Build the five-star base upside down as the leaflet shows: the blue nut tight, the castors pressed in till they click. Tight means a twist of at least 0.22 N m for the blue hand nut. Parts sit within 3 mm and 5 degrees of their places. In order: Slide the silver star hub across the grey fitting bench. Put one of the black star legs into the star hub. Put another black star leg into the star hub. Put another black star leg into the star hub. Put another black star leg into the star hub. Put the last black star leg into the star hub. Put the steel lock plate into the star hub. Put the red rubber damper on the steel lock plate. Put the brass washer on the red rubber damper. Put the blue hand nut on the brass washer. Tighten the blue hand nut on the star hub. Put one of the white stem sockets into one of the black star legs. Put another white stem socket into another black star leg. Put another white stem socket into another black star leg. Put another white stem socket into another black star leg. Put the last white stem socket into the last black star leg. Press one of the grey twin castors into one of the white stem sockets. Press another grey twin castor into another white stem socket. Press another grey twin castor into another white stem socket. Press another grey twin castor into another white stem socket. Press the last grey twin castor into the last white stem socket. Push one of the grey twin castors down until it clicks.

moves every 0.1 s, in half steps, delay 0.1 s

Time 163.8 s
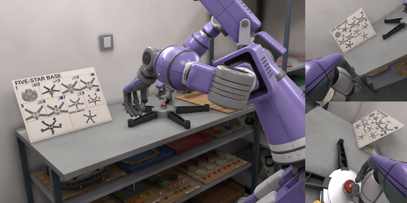C517 R509631669501600500402501481000t518535606i519555607m506544567r490541559e583532662 L485595517500600500575500434000t514459623i522450625m504450625r487449622e546555440

Rt500504500i501496500
Rt500504500
R508496497500504500500t500504500i500498500
R518490494500512500500t500504500
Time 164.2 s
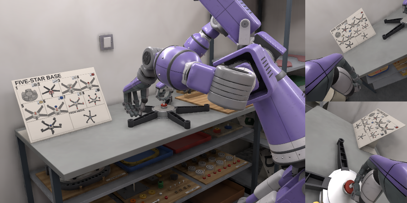C517 R509632669500600500402500481000t517539606i520552608m506544574r490540566e583532662 L485594517500600500575500434000t514459623i522450625m504450625r487449622e546555440

R531484489500520500500t501500499i500498499
R540480487500526500500t501502498i501496498m500500498r500500498
R551476483500532500500m500500497r500500497
R559472479500536500500m500500497r500500497
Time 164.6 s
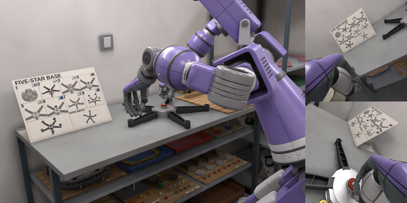C517 R514629667500600500400500494000t518540606i519552608m506544574r490540565e588527661 L485594517500600500575500434000t514459623i522450625m504450625r487449622e546555440

R556472480501536498500m500500497r500501498e552464490
R546478485499530497500m500500497r500501498
R536486487499522497500
R524490490500514500500
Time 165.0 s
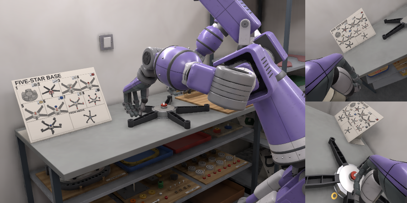C517 R525623663500600500402500518000t518540606i520551608m507544570r490541562e599520660 L485594517500600500575500434000t514459623i522450625m504450625r487449622e546556440

R513494495500508500500t500502499i500498499m500500499r500500499
hold
hold
hold
